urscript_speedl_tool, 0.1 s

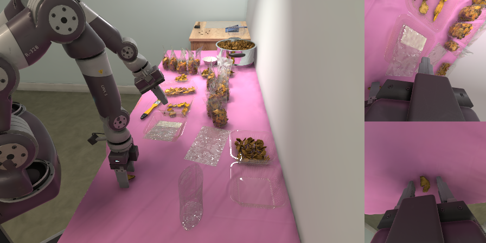R -196 583 572, -1 100 0, -8 0 -100, 58. L -83 449 819, 46 89 8, 87 -46 16, 0. Camera 595, -2 56 83, 100 4 0

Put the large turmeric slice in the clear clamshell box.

speedl(in_tool([0.000, 0.000, -0.005, 0.00, 0.00, 0.00]), a=5) # right
rq_move(106) # right
speedl(in_tool([0.000, 0.000, 0.000, 0.00, 0.00, 0.00]), a=5) # left
rq_move(255) # left
